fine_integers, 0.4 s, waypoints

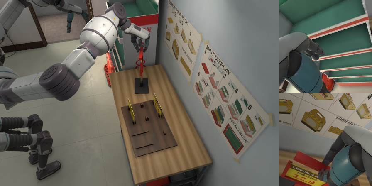R 815 -475 313, 4 -3 -100, 67 -74 5, 3, tips 23 41 153, 24 72 155, 9 56 78. L 657 -30 318, 0 0 -100, -100 0 0, 119, tips 21 14 152, 30 -130 154, 6 -130 154. Base. Camera 200 -1204 1005, 42 52 -74, 77 -64 0
81507,-47522,31253,28929,11197,406,281,2286,4114,15292,2405,7248,15470,898,5621,7847,65749,-2988,31795,22218,-22187,-26,11900,2149,1360,15192,2991,-12963,15359,582,-13017,15446,0,0,0

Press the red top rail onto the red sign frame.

82473,-46259,29393,28954,11064,444,0,2989,8262,13361,3259,3260,13375,898,5624,7837,65701,-3090,31867,22212,-22185,-8,11900,2149,1360,15192,2991,-12963,15359,582,-13017,15446,-3,-21,-2
